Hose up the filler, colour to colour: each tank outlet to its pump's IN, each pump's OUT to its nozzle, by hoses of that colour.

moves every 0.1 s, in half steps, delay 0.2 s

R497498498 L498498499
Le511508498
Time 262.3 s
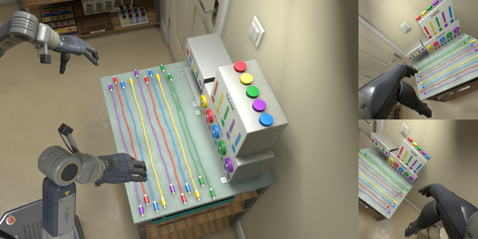C559 R471717335500600500592500539096t515488623i521606624m504606625r487607622l472604602e443724273 L427732438500600500408500461096t515512623i521394624m504394625r487393622l472396602e349729459

Le525522495
R498500499 Le531532494
hold
L497500498
hold
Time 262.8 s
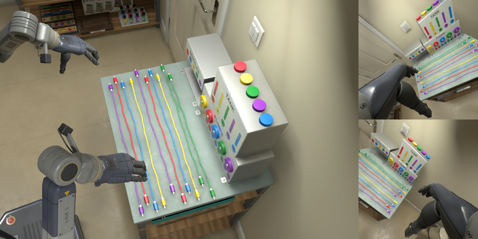C559 R471717335500600500592500539096t515488623i521606624m504606625r487607622l472604602e443724273 L427732438500600500408500461096t515512623i521394624m504394625r487393622l472396602e353733458

hold
hold
hold
B503502499
B511508497
B521515495
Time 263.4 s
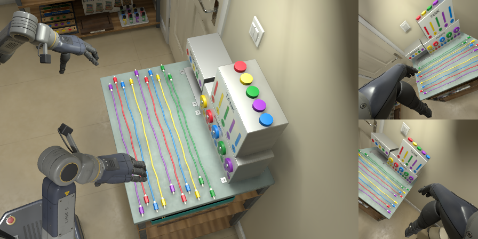C559 R471717335500600500592500539096t515488623i521606624m504606625r487607622l472604602e443724273 L427732438500600500408500461096t515512623i521394624m504394625r487393622l472396602e354734458

B531521492
B539526490
B545530489
B548533488
B550534487
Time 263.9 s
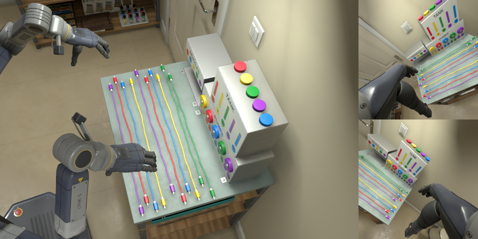C559 R479717345500600500593500537096t515488623i521606624m504606625r487607622l472604602e450724284 L437732449500600500407500463096t515512623i521394624m504394625r487393622l472396602e365734470

B550534487
B548533488
B544530489
B538525490
B530520492
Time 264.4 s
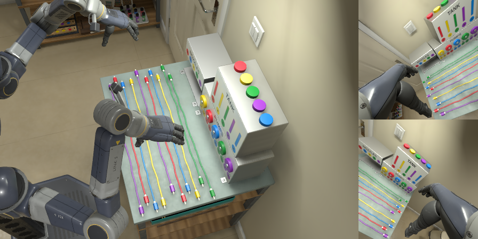C559 R498717366500600500595500533096t515488623i521606624m504606625r487607622l472604602e466724306 L461732472500600500406500467096t515512623i521394624m504394625r487393622l472396602e390734496

B521514495
B511508497
hold
hold
hold
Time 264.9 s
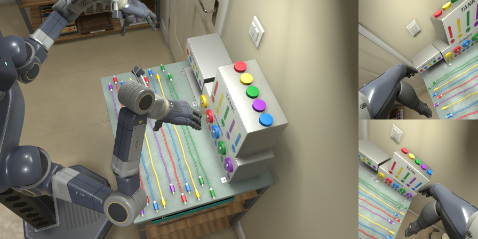C559 R509717377500600499595500530096t515488623i521606624m504606625r487607622l472604602e475724317 L475732483500600500405499470096t515512623i521394624m504394625r487393622l472396602e404734509

hold
hold
hold
hold
hold
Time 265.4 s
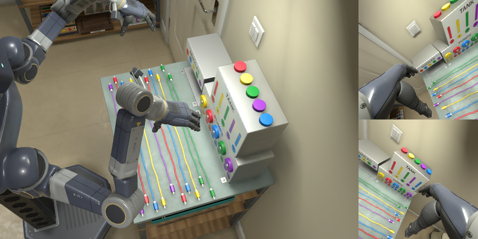C559 R508717376500600500595500530096t515488623i521606624m504606625r487607622l472604602e474724317 L474732483500600500405500470096t515512623i521394624m504394625r487393622l472396602e404734509

hold
hold
E493504
E475513
E458523
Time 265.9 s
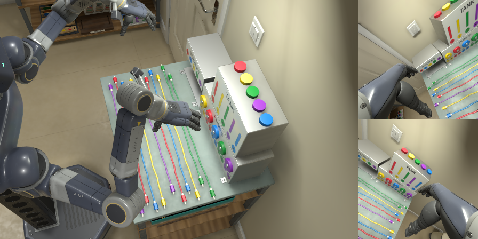C559 R508717376500600500595500530096t515488623i521606624m504606625r487607622l472604602e474724317 L474732483500600500405500470096t515512623i521394624m504394625r487393622l472396602e404734509

E456524
hold
hold
hold
hold
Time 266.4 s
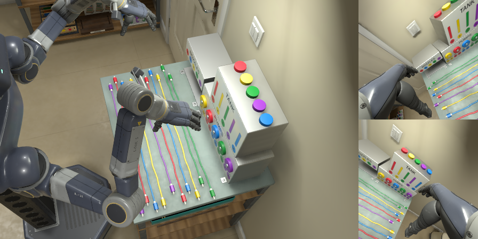C559 R509717376500600500595500530096t515488623i521606624m504606625r487607622l472604602e474724317 L474732483500600500405500470096t515512623i521394624m504394625r487393622l472396602e404734509

hold
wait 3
Li499500500m500513500r500505501
Li497500500m500539491r500528499l501515506
Li495500500m501556468r501560478l505546502
Li495500500m502545454r502558452l507563477
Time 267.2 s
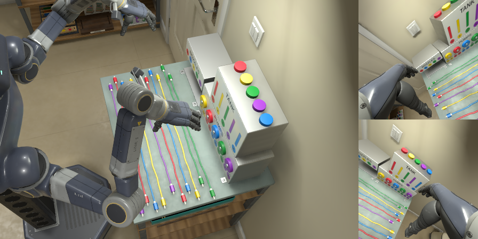C559 R509717376500600500595500530096t515488623i521606624m504606625r487607622l472604602e474724317 L474732483500600500405500470096t515512623i520394624m504402625r488397622l472396603e404734509

Lm502522461r504532448l506546454
Lm501505480l503517460
Ll501501482
Lm500500498l500498495
Lr500500499l500499497
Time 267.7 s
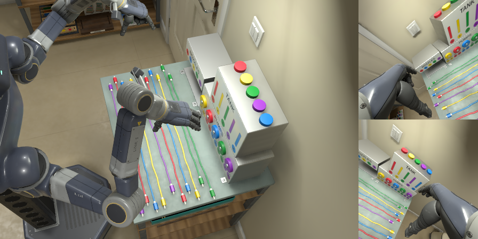C559 R508717376500600500595500530096t515488623i521606624m504606625r487607622l472604602e474724317 L474732483500600500405500470071t515512623i515395624m506456575r490460568l478462564e404734509

Ll500499497
hold
Ll501500499
hold
Ri498500500m500487500r500495501
Ri496500500m500461491r500472499l501485506
Ri495500500m501444468r501440477l505454502
Rm502455454r502442452l507437477
